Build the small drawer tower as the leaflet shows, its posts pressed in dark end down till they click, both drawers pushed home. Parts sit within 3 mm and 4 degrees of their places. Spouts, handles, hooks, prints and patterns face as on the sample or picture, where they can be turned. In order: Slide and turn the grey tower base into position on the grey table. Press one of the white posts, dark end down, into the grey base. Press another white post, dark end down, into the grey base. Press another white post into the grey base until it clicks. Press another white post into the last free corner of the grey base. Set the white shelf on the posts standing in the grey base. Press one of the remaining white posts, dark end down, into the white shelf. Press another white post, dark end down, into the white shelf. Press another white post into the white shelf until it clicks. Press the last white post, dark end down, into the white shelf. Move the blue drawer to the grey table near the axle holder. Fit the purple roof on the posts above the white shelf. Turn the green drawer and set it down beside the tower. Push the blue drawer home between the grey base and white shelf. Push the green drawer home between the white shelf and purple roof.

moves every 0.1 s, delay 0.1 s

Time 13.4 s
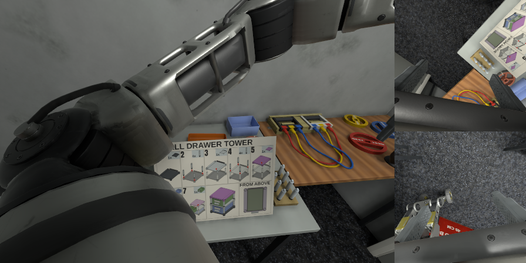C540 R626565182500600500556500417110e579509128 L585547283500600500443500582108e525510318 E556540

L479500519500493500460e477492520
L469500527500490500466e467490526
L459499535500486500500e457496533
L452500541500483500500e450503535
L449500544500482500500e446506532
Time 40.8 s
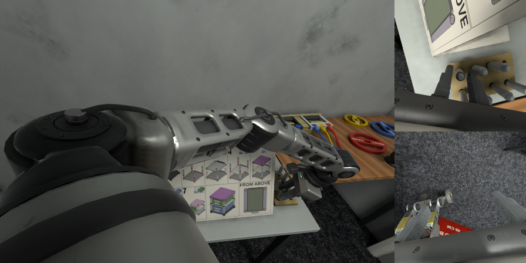C540 R626565182500600500556500417110e579510127 L576638321465593512533500594026e529556314 E556540

L499500500500500500474
hold
hold
hold
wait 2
L500494501
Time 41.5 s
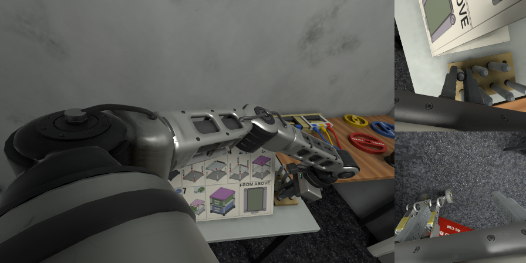C540 R626565182500600500556500417110e579510127 L575638321465593512533500594013e529556314 E556540

L500486500
L500474500499500501500
L499463500498502502500e498476512
L496454503497504502500
L492449505497505502500
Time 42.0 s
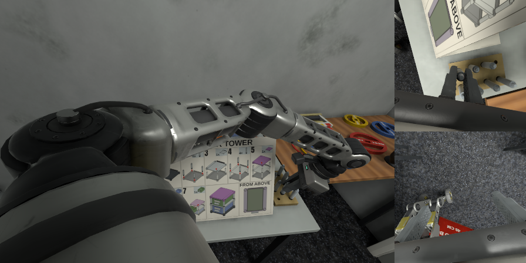C540 R626565182500600500556500417110e579510127 L575625321464593512535502594013e528550318 E556540

L492442507497505502500
L493437509498506502500e487465516
L491435512498507501500e486462514
L487437516498508500500
L479443523497509499500
